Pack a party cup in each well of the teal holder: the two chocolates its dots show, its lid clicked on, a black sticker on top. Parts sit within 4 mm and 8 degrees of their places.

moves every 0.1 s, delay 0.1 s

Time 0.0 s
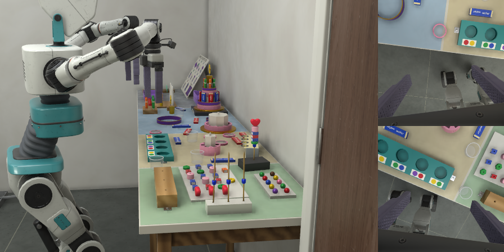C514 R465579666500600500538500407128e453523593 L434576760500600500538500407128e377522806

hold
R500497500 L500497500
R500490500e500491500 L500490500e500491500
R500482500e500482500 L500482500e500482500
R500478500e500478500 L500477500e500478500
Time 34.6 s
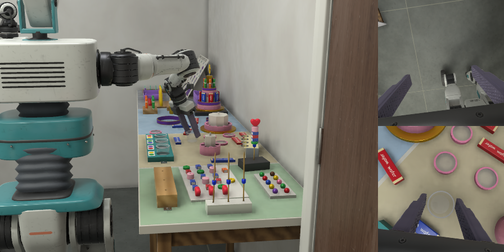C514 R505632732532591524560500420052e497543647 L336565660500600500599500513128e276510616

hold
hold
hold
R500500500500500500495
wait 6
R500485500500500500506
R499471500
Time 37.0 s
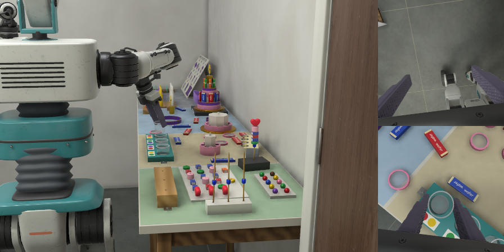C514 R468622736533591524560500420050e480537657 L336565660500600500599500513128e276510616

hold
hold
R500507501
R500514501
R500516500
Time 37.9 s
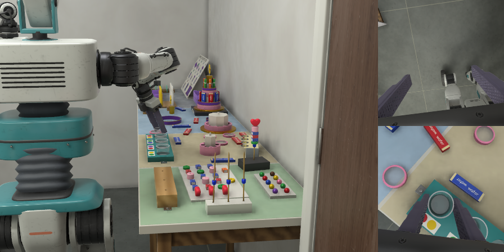C514 R468630736532591524560500420050e479542657 L336565660500600500599500513128e276510616

hold
hold
hold
hold
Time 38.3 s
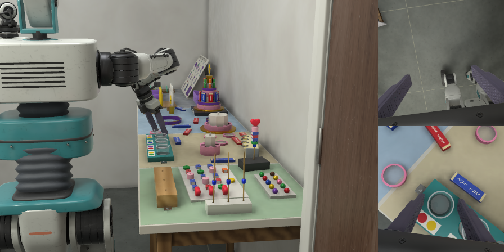C514 R468631736532591524560500420070e479542657 L336565660500600500599500513128e276510616

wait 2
R500484500
R502468498500501500479
R510468484500502501500
R520479469499503502460
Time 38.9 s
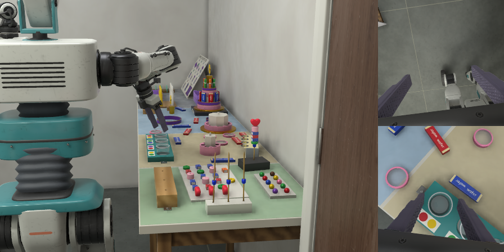C514 R468624736532591525560500420070e480539657 L336565660500600500599500513128e276510616

R528489459498504503460
R530496455497505503466
R531500453497505503500e539495468
R531501453497505503500e538496463
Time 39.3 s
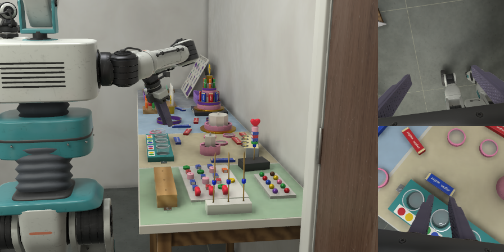C514 R479618720530593521556501417030e498533646 L336565660500600500599500513128e276510616

R531501453497505503500e536500460
R531502453497505503500
R531502453497505503500
R531501453498505503500
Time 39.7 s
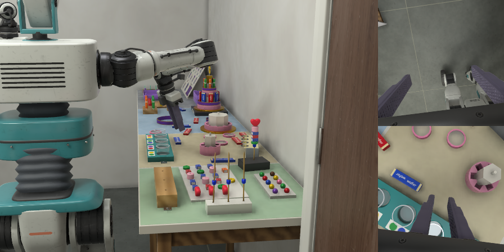C514 R492618700527595516550501413028e514533629 L336565660500600500599500513128e276510616

R530500454498505503500
R530501454497505504500
R530501454497505503500
R530501454498505503500
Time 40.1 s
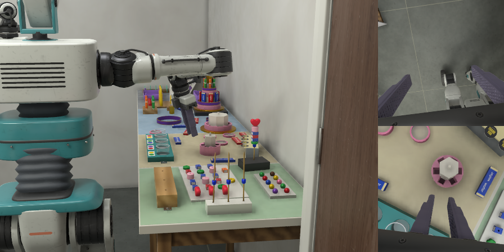C514 R505618679523597512543501410028e525539606 L336565660500600500599500513128e276510616

R530500454498505503500
R531501454498505503500e500519445
R531501454498505503500e495521448
R530501455498505503500e491520451
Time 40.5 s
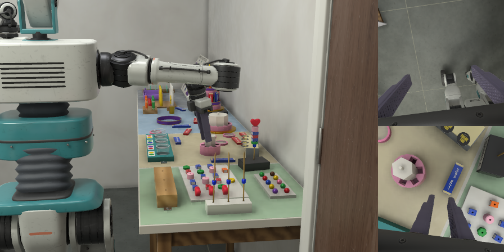C514 R520618657518598508536501407028e526550576 L336565660500600500599500513128e276510616

R530501455498505503500
R530500454498505503500
R530500454498505503500e485508460
R530501454498504503500e484508465
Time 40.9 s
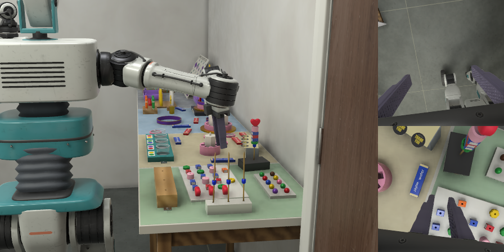C514 R532619639514599505530501405028e522554561 L336565660500600500599500513128e276510616

R530501455499504504500e484505469
R530500455499505503500e485502474
R530500454499505503500e486501478
R530500454498505503500e487499480
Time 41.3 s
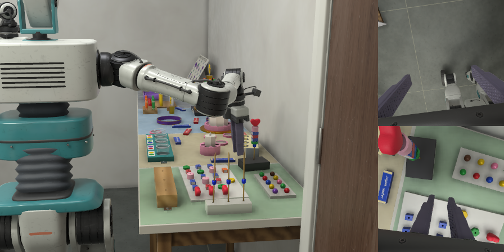C514 R545619619509600503523501403028e515557546 L336565660500600500599500513128e276510616

R530501455499505503500e490498485
R530502456499505503500e492497488
R529508456499504503500e494499492
R527514460499504503500e496500495
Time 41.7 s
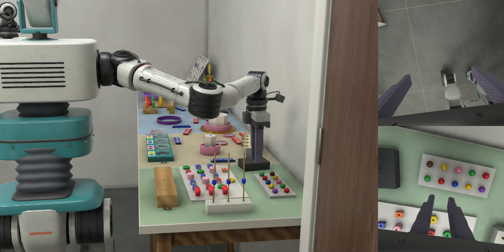C514 R558619599503600501516501401028e510556539 L336565660500600500599500513128e276510616

R519520472e498505499
R510521485499502500500
R504514495
hold
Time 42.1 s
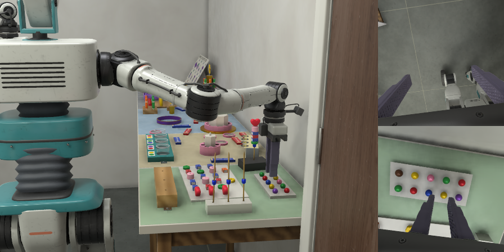C514 R567628586500600501512501401028e509558538 L336565660500600500599500513128e276510616

hold
hold
R500503499
R500507498
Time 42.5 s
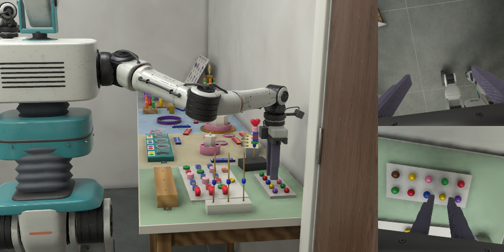C514 R567628587500600500512500401028e509558538 L336565660500600500599500513128e276510616

R500509498
R500509498
R500511499500499500500
R500512500
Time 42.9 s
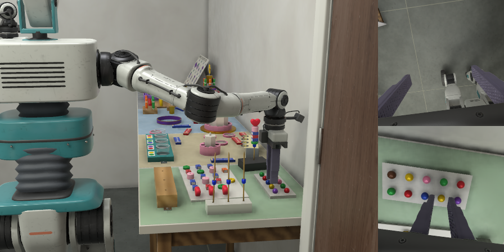C514 R567631586500600500511500401028e509559538 L336565660500600500599500513128e276510616

R500510500
R500508500
hold
R500501500
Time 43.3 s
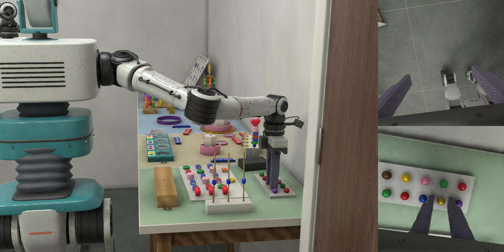C514 R567636586500600500512500401028e508560538 L336565660500600500599500513128e276510616

R500500500500500500486
hold
hold
hold
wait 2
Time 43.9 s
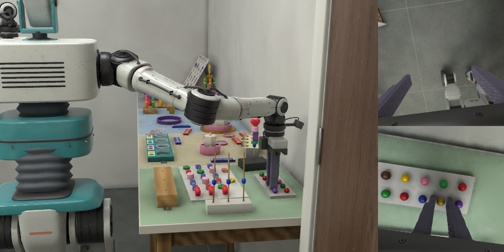C514 R567636586500600500512500401017e508560538 L336565660500600500599500513128e276510616

hold
R500500500500500500497
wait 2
R500491500e500500500
R500481501e500495498
R497472504e502490498
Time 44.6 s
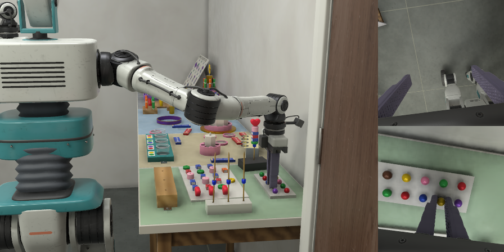C514 R567634586500600500512500401017e508560538 L336565660500600500599500513128e276510616

R492467508e501489497
R482469517e501491498
R471476527e501496500
R465486533e503501504
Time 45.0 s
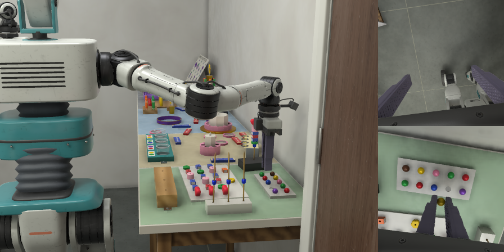C514 R561621591501600500512500401017e509556537 L336565660500600500599500513128e276510616

R464494536e506493505
R463499536e509487508
R461500536e510491511
R461500536e511500516
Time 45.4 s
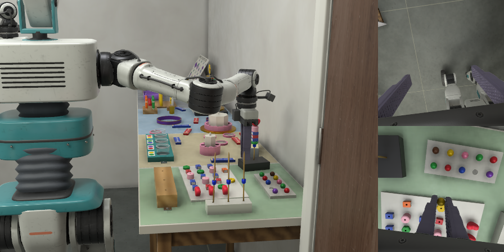C514 R543618608501600500512500401017e512552540 L336564660500600500599500513128e276510616

R462501537500500501500e513502519
R463500537e514502522
R462500536
R462500536
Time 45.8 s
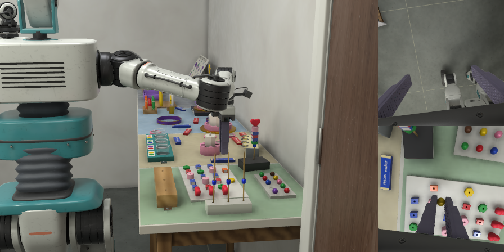C514 R528618622501600500512499401017e516553547 L336565660500600500599500513128e276510616

R462500536e516496535
R462500536e515497538
R462500537e514494542
R462500537e512491546
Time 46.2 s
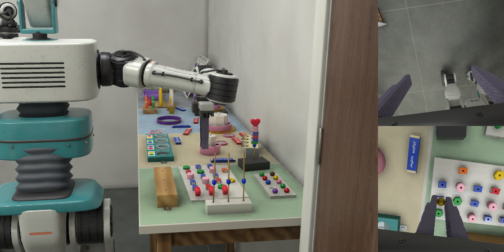C514 R512618638501600499512499401017e523551562 L336565660500600500599500513128e276510616

R462500536e509489548
R463500536
R463500537
R462501536
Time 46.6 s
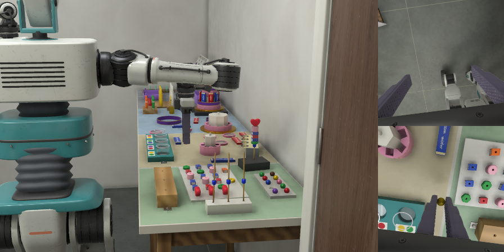C514 R493618656501600499512499401017e527544590 L336565660500600500599500513128e276510616

R462501536
R464506535
R467512532501501501500
R476518522
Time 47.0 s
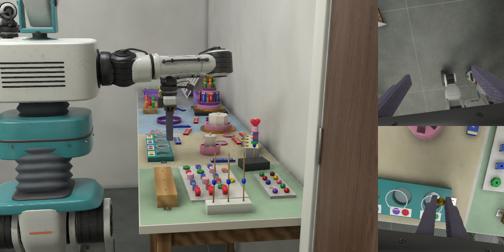C514 R479620669500600499512499401017e524538609 L336565660500600500599500513128e276510616

R487519512
R496512505
R500504501
hold
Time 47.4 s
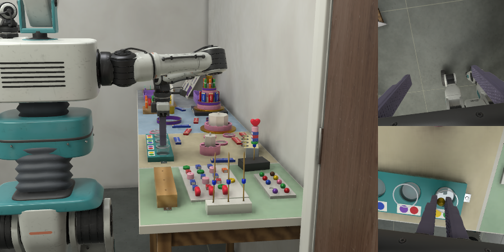C514 R474626674500600500511500401017e520538619 L336565660500600500599500513128e276510616

hold
R500500500
hold
R499499500
R499498500500499499500
R499498500500499499511
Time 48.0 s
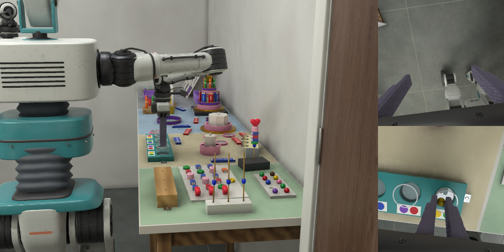C514 R474626674500600500511500401017e520538619 L336565660500600500599500513128e276510616

hold
hold
hold
hold
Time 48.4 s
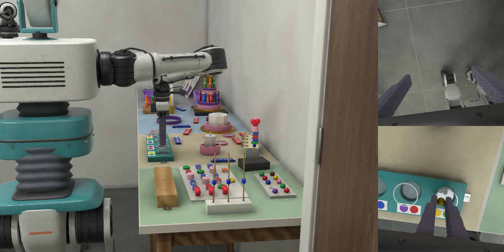C514 R473626674501600500512500401026e520538619 L336565660500600500599500513128e276510616

hold
hold
hold
hold
